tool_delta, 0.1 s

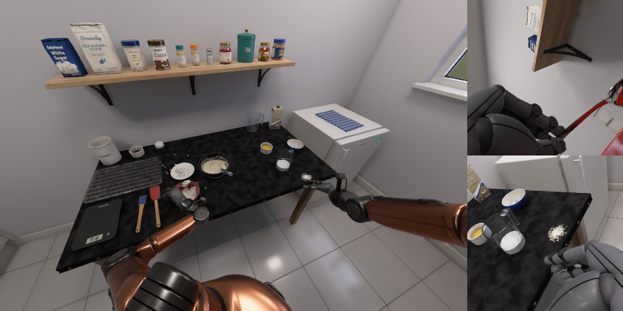R 322 521 408, -68 43 59, 73 41 54, 81, tips 13 -10 103, 18 89 104, 3 90 105, -11 90 102. L -319 650 466, -77 44 45, 35 89 -28, 0, tips 13 -32 104, 20 -42 105, 4 -44 105, -8 -36 47. Camera 760, 0 66 75, 100 0 0

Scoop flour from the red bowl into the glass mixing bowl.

R500500500 L492491496499509485500t503485494i497509496m500508496r500500500
